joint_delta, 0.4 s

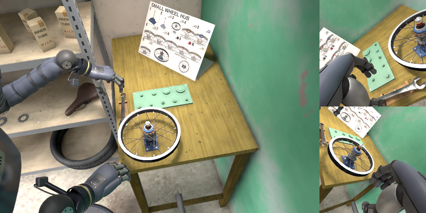R joints 17 25 -59 138 8 -75 28, 344 32 192, 18 19 -97, 69 68 26, 40, tips 15 20 124, 21 75 125, 4 74 126, -12 75 122, -27 77 109. L joints -30 28 39 128 49 -68 -8, 353 441 158, 11 0 -99, -99 -3 -11, 55, tips 15 -12 124, 24 -81 126, 6 -82 126, -10 -40 66, -22 -39 60. Torso joints 777. Base. Camera 475 -289 897, 6 63 -77, 98 -17 -6

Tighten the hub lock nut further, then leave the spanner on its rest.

done
